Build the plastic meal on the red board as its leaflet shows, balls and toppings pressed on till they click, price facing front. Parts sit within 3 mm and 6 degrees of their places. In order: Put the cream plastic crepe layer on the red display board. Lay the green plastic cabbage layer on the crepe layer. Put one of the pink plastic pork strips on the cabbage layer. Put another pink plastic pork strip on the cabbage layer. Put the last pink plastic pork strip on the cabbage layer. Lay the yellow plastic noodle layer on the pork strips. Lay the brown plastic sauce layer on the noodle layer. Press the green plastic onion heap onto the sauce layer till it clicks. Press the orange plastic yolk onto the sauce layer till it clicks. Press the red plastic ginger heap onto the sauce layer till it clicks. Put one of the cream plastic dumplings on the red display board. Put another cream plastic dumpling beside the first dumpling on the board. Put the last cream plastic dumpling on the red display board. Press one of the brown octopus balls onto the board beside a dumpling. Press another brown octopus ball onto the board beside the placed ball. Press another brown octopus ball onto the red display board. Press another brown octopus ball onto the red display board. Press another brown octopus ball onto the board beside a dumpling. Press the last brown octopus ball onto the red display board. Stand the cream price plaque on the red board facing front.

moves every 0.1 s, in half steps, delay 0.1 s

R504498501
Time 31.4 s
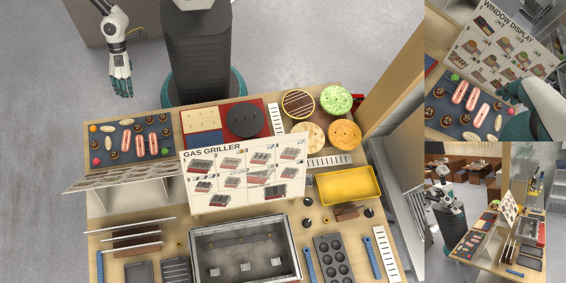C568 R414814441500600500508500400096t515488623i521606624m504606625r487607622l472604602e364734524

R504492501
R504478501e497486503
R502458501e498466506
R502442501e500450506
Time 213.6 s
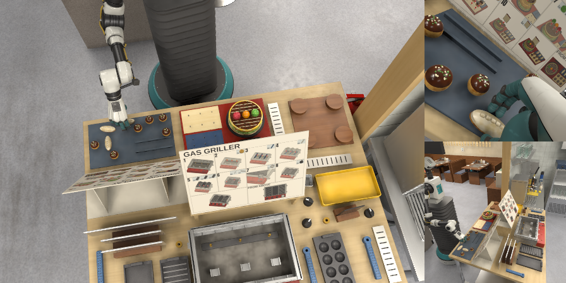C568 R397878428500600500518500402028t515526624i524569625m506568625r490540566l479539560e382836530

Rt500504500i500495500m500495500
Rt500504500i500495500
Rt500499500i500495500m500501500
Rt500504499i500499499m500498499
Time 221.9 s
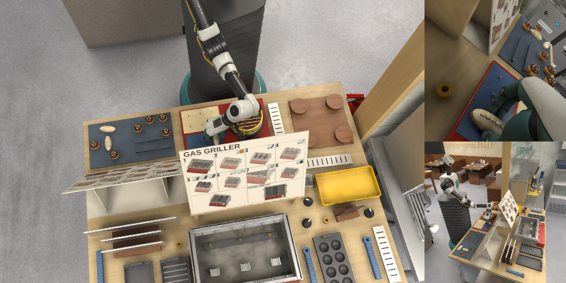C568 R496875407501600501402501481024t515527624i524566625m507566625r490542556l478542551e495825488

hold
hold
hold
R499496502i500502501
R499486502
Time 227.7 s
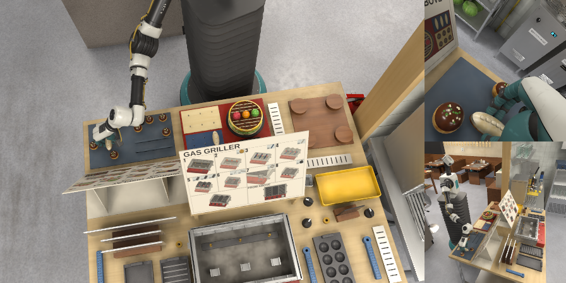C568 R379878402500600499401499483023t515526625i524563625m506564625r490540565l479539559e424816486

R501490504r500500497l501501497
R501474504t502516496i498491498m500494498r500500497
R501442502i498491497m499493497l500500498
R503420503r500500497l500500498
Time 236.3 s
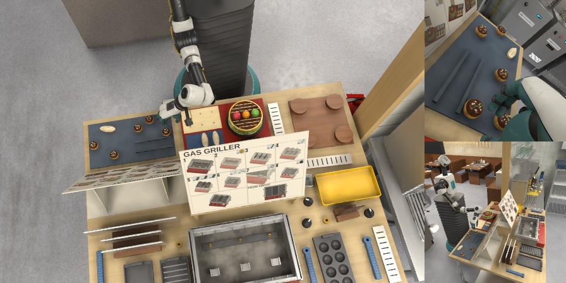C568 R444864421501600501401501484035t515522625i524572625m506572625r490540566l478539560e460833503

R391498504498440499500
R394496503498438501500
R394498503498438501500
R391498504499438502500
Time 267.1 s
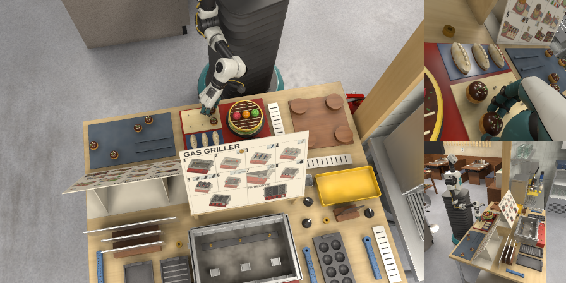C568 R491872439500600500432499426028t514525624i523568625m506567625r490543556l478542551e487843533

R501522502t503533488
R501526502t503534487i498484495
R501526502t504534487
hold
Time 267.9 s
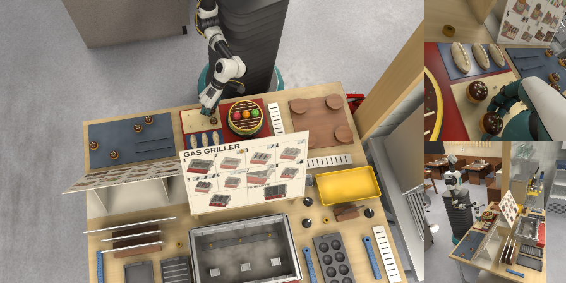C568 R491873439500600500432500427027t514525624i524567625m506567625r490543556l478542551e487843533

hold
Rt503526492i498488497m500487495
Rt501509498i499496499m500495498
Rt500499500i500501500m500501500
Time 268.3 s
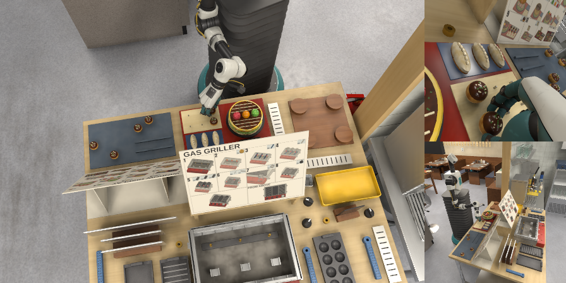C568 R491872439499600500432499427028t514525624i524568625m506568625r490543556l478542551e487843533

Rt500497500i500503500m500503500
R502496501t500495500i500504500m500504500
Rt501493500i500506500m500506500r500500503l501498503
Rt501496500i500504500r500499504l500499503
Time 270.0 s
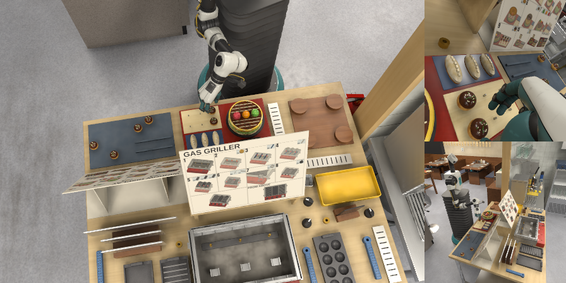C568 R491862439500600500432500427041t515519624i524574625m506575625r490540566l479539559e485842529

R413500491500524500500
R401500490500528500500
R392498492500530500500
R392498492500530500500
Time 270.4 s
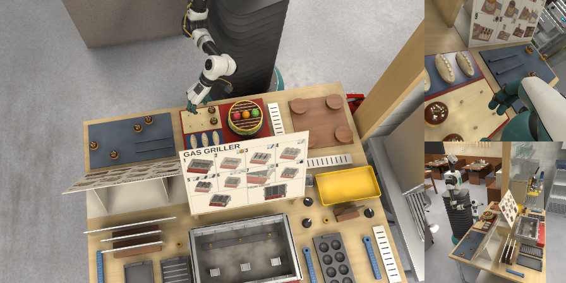C568 R473863437500600500420500439042t515519624i524575625m506575625r490540566l479539559e464836525

R392498492500532500500
R393498490500532500500
R393498488500530500500
R393498490502530501500
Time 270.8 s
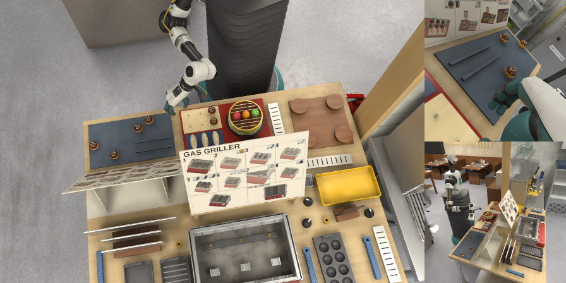C568 R451863435501600500409501458042t515519624i524575625m506575625r490540566l479539559e444823521

R393498490501530502500
R397498491499530502500
R417498492499524502500
R443498495500516500500
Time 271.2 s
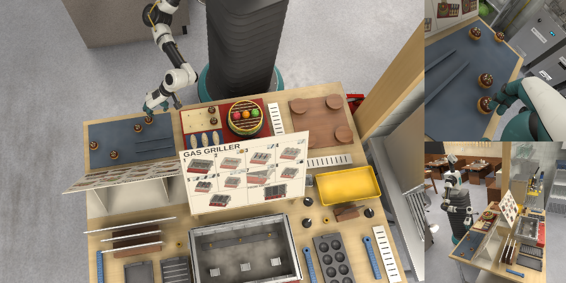C568 R429863432500600500402500478042t515519624i524575625m506575625r490540566l479539559e434811517

R471498499500508500500
hold
R502496501
hold
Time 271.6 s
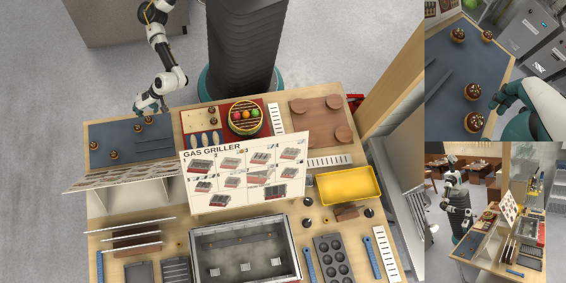C568 R423864432501600500401501483042t515519624i524575625m506575625r490540566l479539559e433810516

hold
R494522492499500502500
R490544485
R493552486
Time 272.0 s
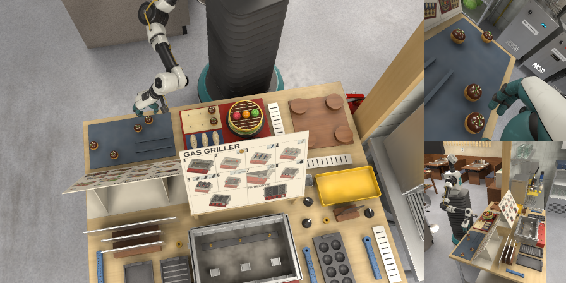C568 R423866431500600500401500483042t515519624i524575625m506575625r490540566l479539559e437814516

R498540491
R501528498
R501518502
R503508503
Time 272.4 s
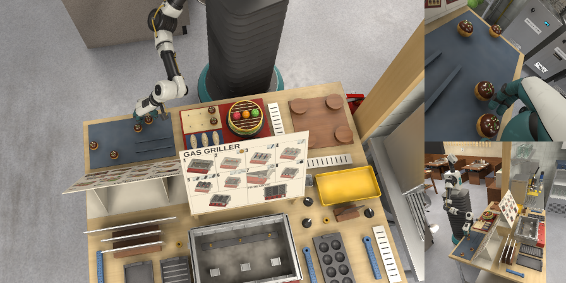C568 R422875429500600501401500483042t515519624i524575625m506575625r490540566l479539559e442819515

hold
hold
Rt500505500i500495500m500495500
hold
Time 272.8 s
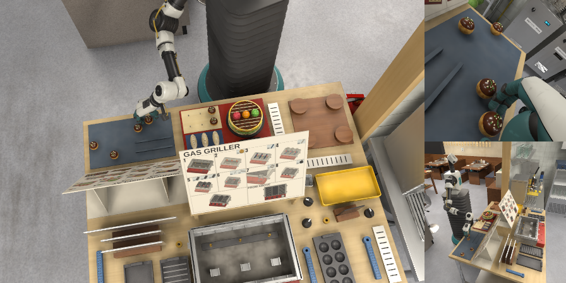C568 R422876429500600500401500483039t515520624i524574625m506574625r490540566l479539559e443819515

Ri500495500m500495500
Rt500504500i500495500m500495500
Rt500499500i500495500m500495500
Rt500502500i500499500m500499500
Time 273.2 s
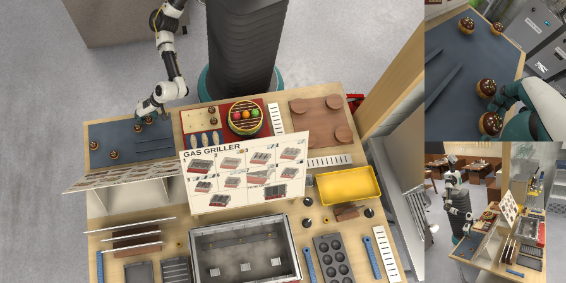C568 R422876429500600500401500483031t515522625i524568626m506568626r490540566l479539559e443819515

Rt501510498i499498499m500497498r500500498l500500499
Rt502517496i499495498m500495497r500500497l500500497
R500496500t501518496i499493498m500492497r500500497
R500484500i499491498m500491497r500500497l501500497
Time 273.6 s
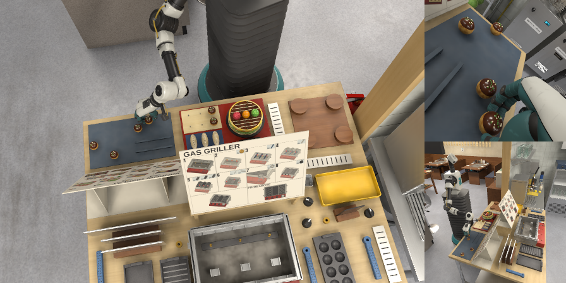C568 R422876429500600500401500483029t515525624i524569625m506568625r490540563l479540557e443819515

R502468501r500500497
R501440502r500500497l501501498
R501426502r500500497l500500498
R502442501
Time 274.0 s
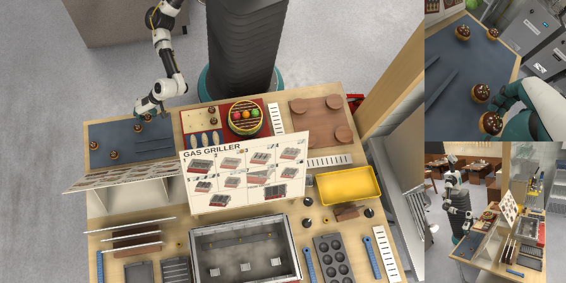C568 R422866429500600500401500483028t515525624i524568625m506568625r490540560l479540554e437813515

Rr500501497l500500498
R503494503500500500500
R502496501
Rr499501499l500501499
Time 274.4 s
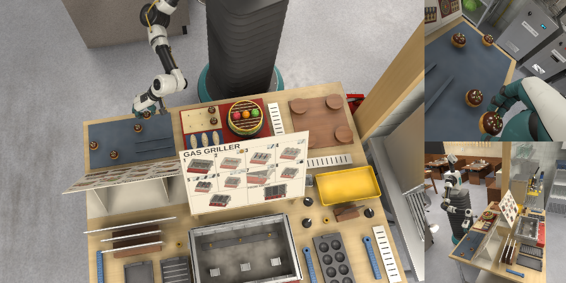C568 R422863429500600500401499483028t515525624i524568625m506568625r490541557l479540552e435811515

hold
R506496500500498500500
R525498498500490500500r500502499l500501499
R551500495500482500500
R574502495500472500500
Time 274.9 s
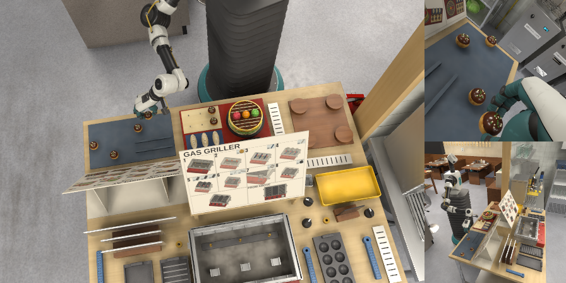C568 R426864429500600500403500477028t515525624i524568625m506568625r490543556l478542551e437814515

R589504493500466500500
R595506492500464500500
R598506489500464500500
R598504491500464500500
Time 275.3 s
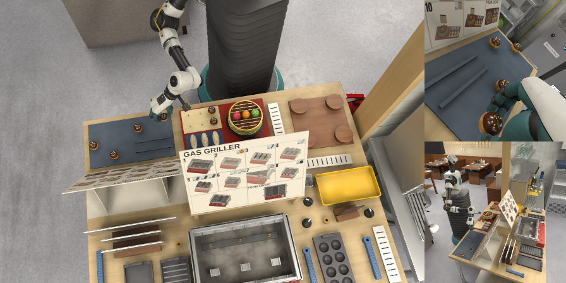C568 R445865427500600500411500454028t515525624i524568625m506568625r490543556l478542551e447824517

R596504490500464500500
R596506490500464500500
R596506490501464498500
R595506492501464498500
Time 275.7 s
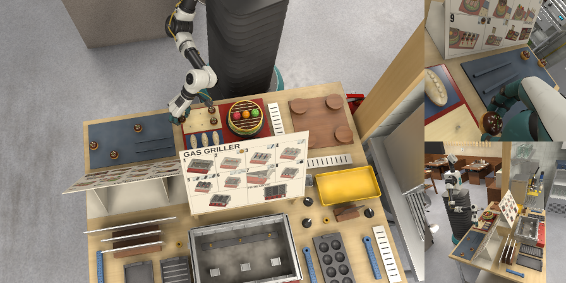C568 R464867425500600500426500433028t515525624i524568625m506568625r490543556l478542551e461833518

R593504492498464499500
R576504493498472499500
R555502496500480500500
R527500499500490500500
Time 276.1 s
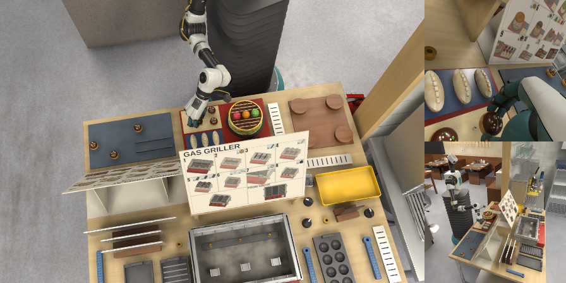C568 R480868423500600500441500419028t515525624i524568625m506568625r490543556l478542551e473837519

hold
hold
hold
hold
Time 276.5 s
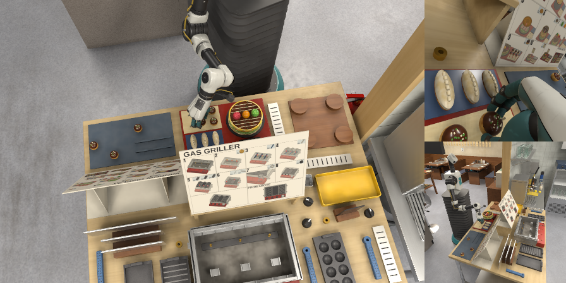C568 R481868423500600500442500418028t515525624i524568625m506568625r490543556l478542551e474838520

R501502502
R501508502
R501510502
R502508501
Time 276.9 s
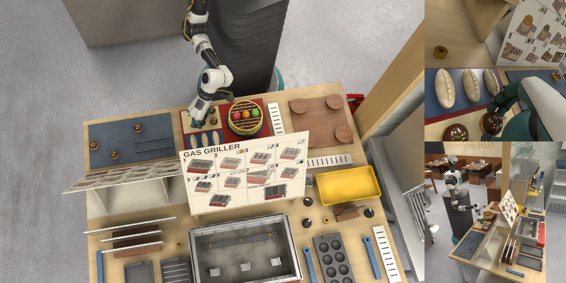C568 R481870423500600500442500418028t515525624i524568625m506568625r490543556l478542551e474838520

R502506501
R501506502
R501506502
R503508503
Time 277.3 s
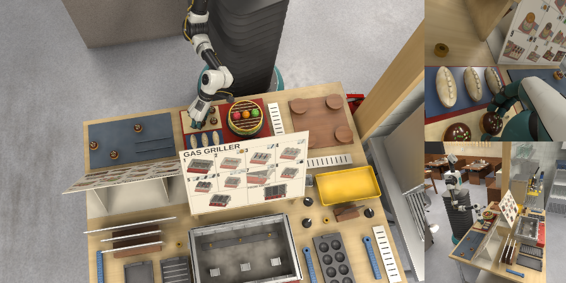C568 R481872424500600500442500418028t515525624i524568625m506568625r490543556l478542551e474838521

hold
hold
hold
R502506501t503525492i498487497m500488496
R502514501t504532488i498484495m499485494
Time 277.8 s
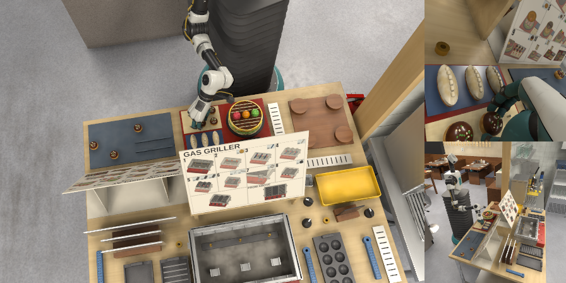C568 R481872424500600500442500418028t515525624i524568625m506568625r490543556l478542551e475838521

R501520502t504533487
R501526502t504534487i498483495m500484494
R499528502i497483495
R501522502
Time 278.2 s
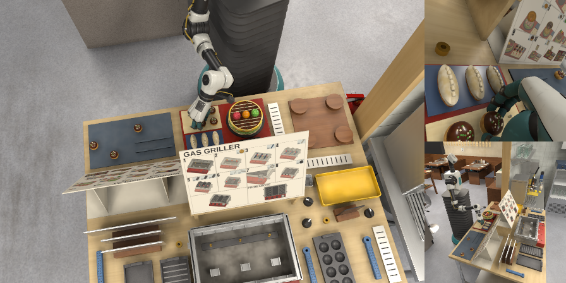C568 R481873423500600498442498418027t515525624i525567625m506567625r490543556l478542551e475838521

R501508502
R501494502
R502492501
hold
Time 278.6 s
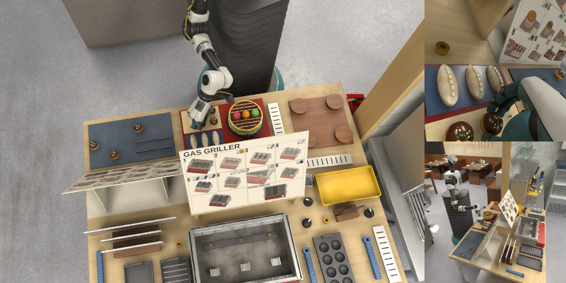C568 R481873423500600500442500418027t515525624i524567625m506568625r490543556l478542551e474838521

hold
Rt503526492i498488497m499487496
Rt501509498i499496499m500495499
Rt500499500i500501500m500501500
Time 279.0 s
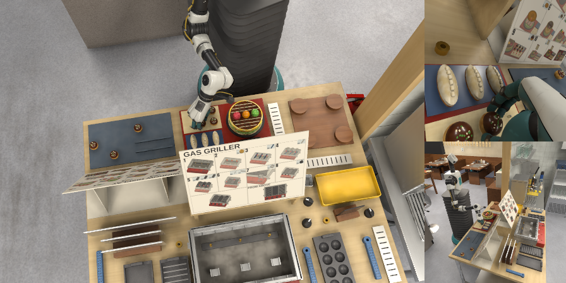C568 R481872423500600500442500418029t515524624i524568625m506568626r490543556l478542551e475838521

Rt500497500i500503500m501503500
R501496502t500495500i500504500m500505500
Rt500494500i500507500m500507500r500498504l501498504
Rt500496500i500504500m500504500l500499503
Rt500499500r500498506l501498506
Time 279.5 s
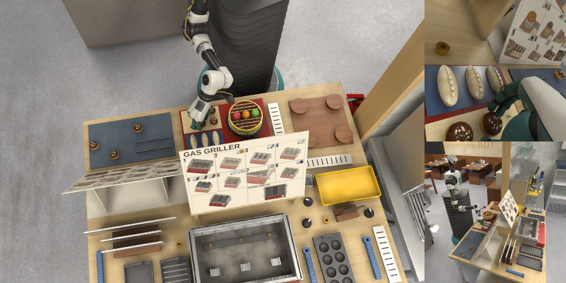C568 R481872424500600500442500418041t515518624i524574626m506575626r490542558l478541553e474838521

R502496501l500499503
R502486501t500501500r500500504l500500503
R501472502r500500502l500500502
R501450502r500500502l501499502
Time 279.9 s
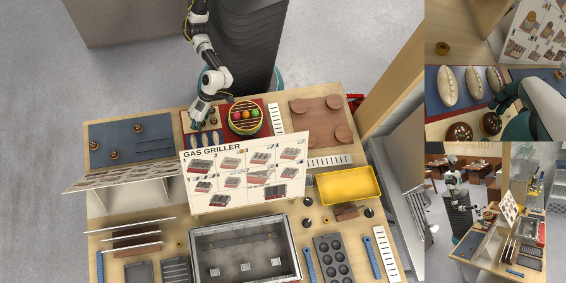C568 R481871424500600500442500418042t515518624i524575626m506575626r490541563l478540557e474838520

R501438502r500500502l501500501
R500452500l501500501
Rl500500501
R502496501
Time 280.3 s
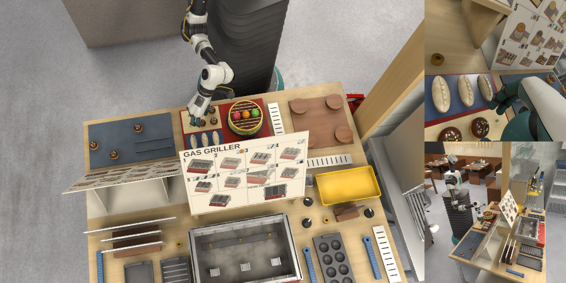C568 R481862424500600500442500418042t515519624i524575626m506575626r490541566l479539559e472837518

hold
hold
R473496501500506500500
R442498501500512500500
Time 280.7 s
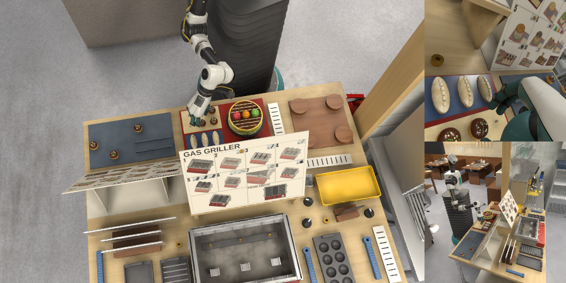C568 R479862423500600500441500419042t515519624i524575626m506575626r490541566l478539560e471836518

R411498499500518500500
R397500499500522500500
R390498500500524500500
R390498500500524500500
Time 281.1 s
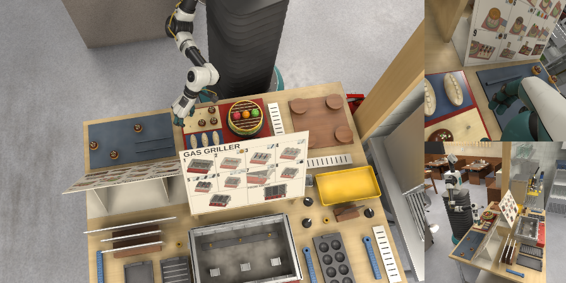C568 R459862423500600500430500428042t515519624i524575626m506575626r490541566l478539560e452828517

R390498500500524500500
R393498498500524500500
R390498500500524500500
R390498500499524502500
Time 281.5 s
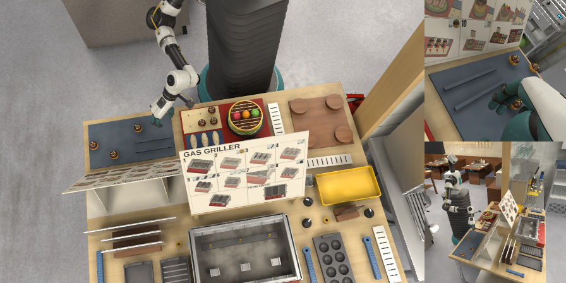C568 R437863422501600500419501441042t515519624i524575626m506575626r490541566l478539560e437814517

R390498500499524502500
R395498499500524500500
R413498500500520500500
R440498501499514502500
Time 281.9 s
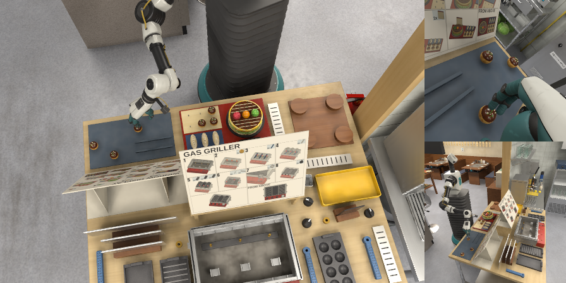C568 R415863422501600500411501455042t515519624i524575626m506575626r490541566l478539560e430805515

R471496501
R491496502499502502500
R501496502
hold
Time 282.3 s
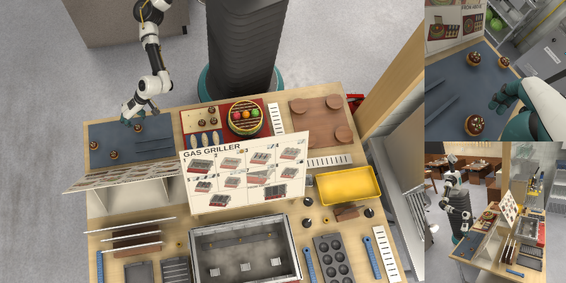C568 R411863422500600500409500458042t515519624i524575626m506575626r490541566l478539560e430804514

R502496501500500500500
R501510496
R496534491
R499550489
